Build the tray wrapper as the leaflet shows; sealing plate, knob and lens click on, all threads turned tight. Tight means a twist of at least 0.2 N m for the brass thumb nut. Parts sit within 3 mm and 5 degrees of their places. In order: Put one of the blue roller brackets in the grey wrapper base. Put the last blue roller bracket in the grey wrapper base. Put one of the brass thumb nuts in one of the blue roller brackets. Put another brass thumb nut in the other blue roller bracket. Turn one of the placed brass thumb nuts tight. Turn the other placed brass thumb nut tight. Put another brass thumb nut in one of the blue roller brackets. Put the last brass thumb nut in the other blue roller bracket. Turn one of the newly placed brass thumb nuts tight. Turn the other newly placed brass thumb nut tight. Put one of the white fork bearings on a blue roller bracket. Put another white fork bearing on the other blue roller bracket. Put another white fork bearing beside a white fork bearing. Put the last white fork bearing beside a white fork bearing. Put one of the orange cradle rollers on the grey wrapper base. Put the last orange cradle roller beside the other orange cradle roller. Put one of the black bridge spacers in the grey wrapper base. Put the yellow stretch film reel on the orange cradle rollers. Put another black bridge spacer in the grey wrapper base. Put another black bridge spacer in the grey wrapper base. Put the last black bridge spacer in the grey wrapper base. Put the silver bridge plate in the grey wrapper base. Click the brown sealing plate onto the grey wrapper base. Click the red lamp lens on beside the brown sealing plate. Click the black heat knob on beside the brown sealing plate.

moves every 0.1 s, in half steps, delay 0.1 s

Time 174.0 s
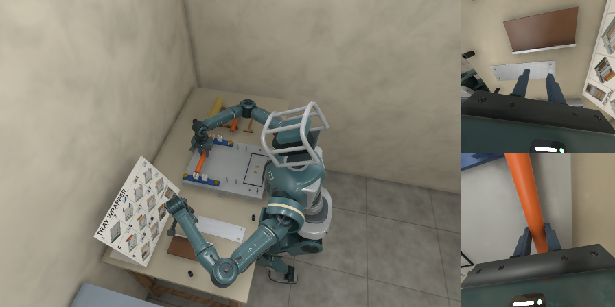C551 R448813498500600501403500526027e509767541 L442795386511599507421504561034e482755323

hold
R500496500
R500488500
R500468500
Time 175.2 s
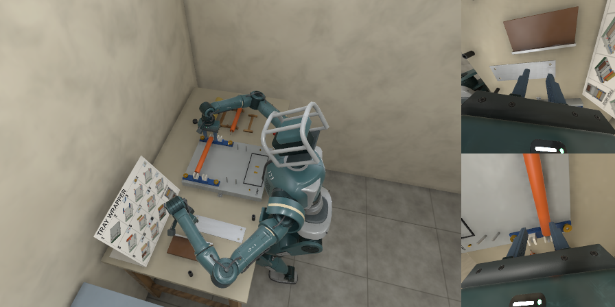C551 R461799525500600501404500526044e525762554 L442795386511599507421504561034e482755323

R552506600
R553508602
R552510600
R552510600
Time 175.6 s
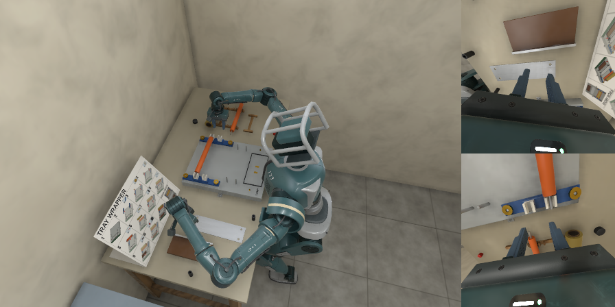C551 R473801546500600501403500526044e542764562 L442795386511599507421504561034e482755323

R550512598
R550514598
R550516600
R550516600
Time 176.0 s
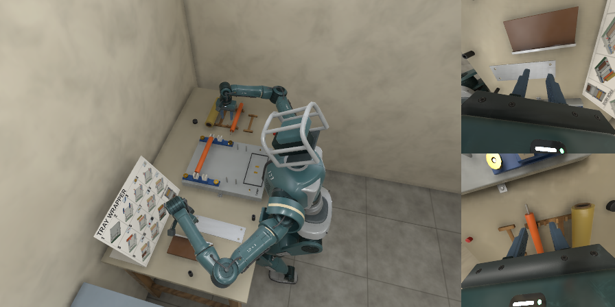C551 R484804568500600500403500526044e555765565 L442795386511599507421504561034e482755323

R550516598
R545516585
R536514568
R523510546
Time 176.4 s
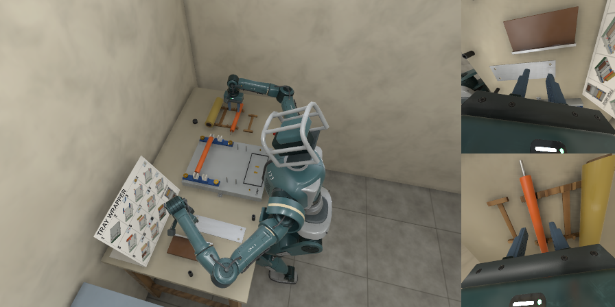C551 R492807583501600500403501526044e563766566 L442795386511599507421504561034e482755323

R513506526
R504502511
hold
hold
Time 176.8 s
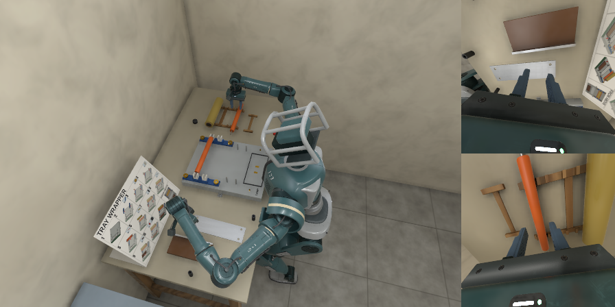C551 R493808587501600500403501526044e564766566 L442795386511599507421504561034e482755323

hold
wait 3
R502520498
R503544495
R504568497
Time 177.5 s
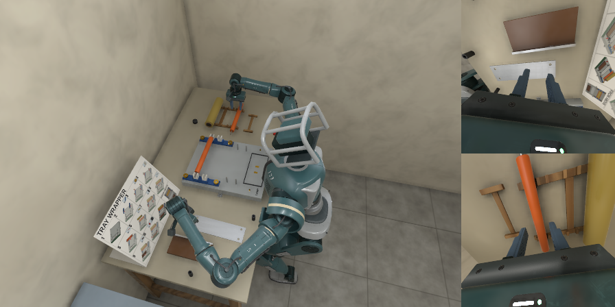C551 R494814586501600501403501526044e565767566 L442795386511599507421504561034e482755323

R502580500
R500574500
R500556500500500500474
R500536500e498496502
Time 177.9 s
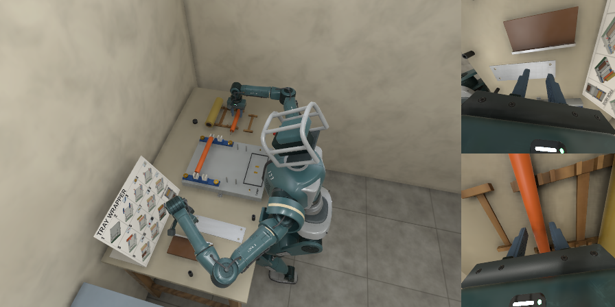C551 R494827586501600500403501526040e566769566 L442795386511599507421504561034e482755323

R500520500e500494500
hold
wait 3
R500496500
R500488500
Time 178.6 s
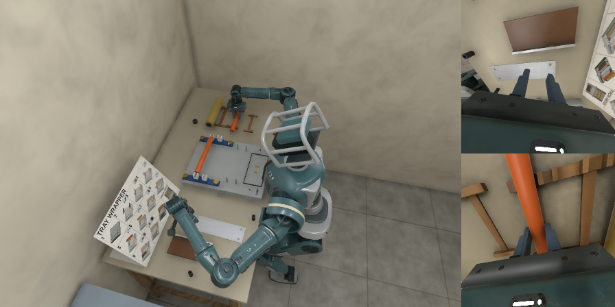C551 R494829586501600501403501526027e566769566 L442795386511599507421504561034e482755323

R500466500
R499444496
R491426475
R483420452
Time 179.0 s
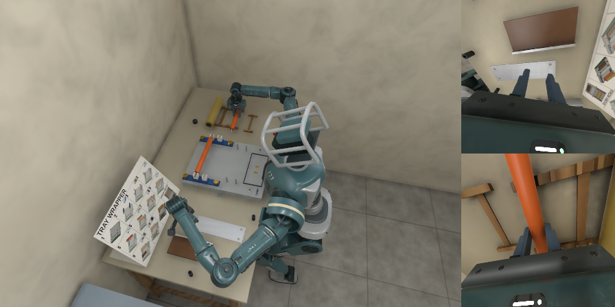C551 R494819584501600500404501526027e566767566 L442795386511599507421504561034e482755323

R474426428
R469440412
R465454405498500500500
R462462401
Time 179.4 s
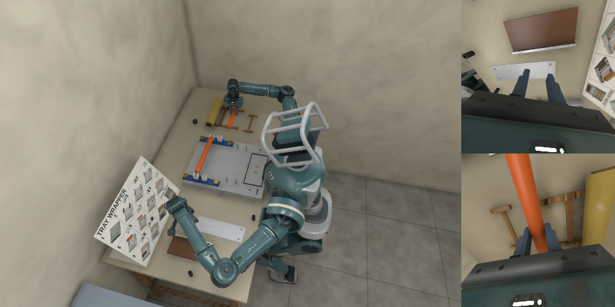C551 R487806567501600501404500526027e560765565 L442795386511599507421504561034e482755323

R462470397
R461474396
R461480396
R462486397e438490486
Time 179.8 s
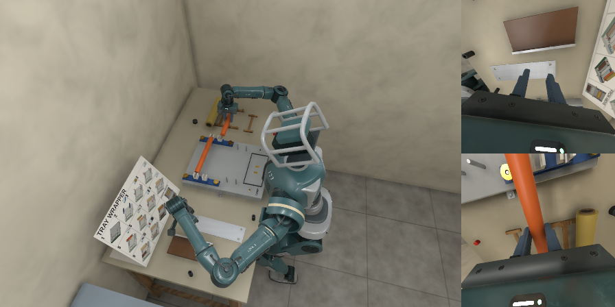C551 R480801548500600500404500526027e549764564 L442795386511599507421504561034e481755323

R461490396e433488481
R461494394498498500500e428490475
R461498394e425496470
R461502396e426496466
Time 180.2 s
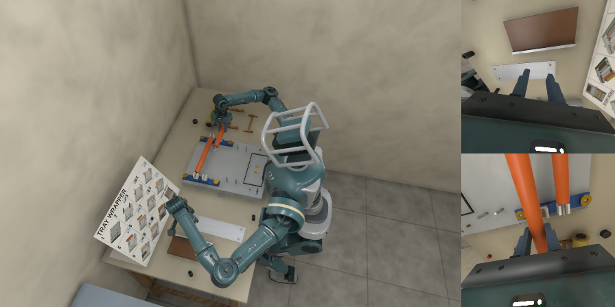C551 R471799525500600500403500526027e533762558 L442795386511599507421504561034e482755323

R462510397e427502461
R462514399e426500453
R466518411
R474520428
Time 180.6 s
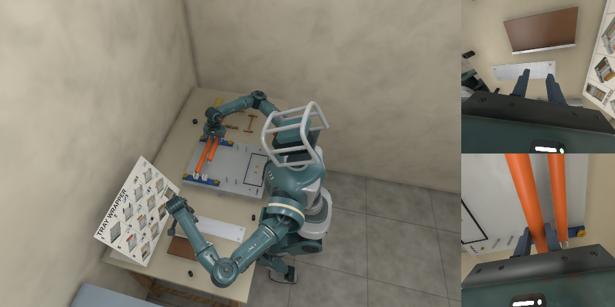C551 R462802501500600500403500526027e518763549 L442795385511599507421504561034e482756323

R483514454 L500498500
R491510475
R496504491
hold
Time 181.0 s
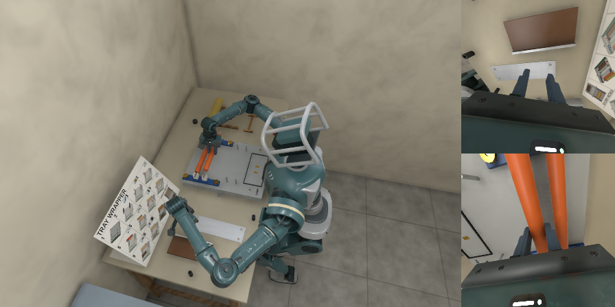C551 R460804494500600500403500526027e513764545 L442795386511599507421504561034e482755323

hold
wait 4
R498508502500502500500
R496518503
R498522502
